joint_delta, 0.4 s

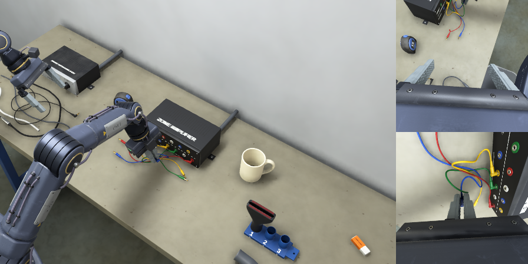R joints -12 43 -11 74 -33 60 -64, 604 -255 66, 16 -26 -95, 97 -11 20, 6. L joints 4 19 21 86 7 61 -64, 503 78 236, 17 -59 -79, -96 -28 0, 110. Torso joints 460. Camera -52 -854 1233, 55 36 -76, 58 -81 3

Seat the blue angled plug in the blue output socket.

R438616500376457575483494
